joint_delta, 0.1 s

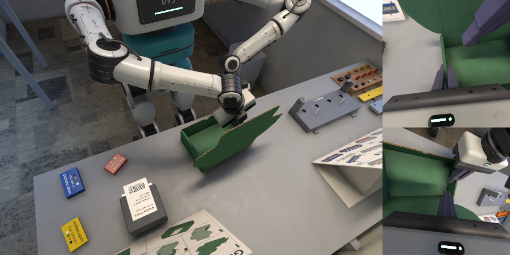R joints 95 6 -107 72 -68 55 -123, 505 104 123, 0 40 -92, -4 92 40, 0. L joints 89 39 -122 123 -147 69 106, 466 161 40, 56 2 -83, 3 -100 0, 9. Torso joints 385. Base. Camera 777 -290 749, -46 31 -83, 49 87 6

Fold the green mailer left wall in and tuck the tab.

R473421496424485492508503 L496500496492505487493497
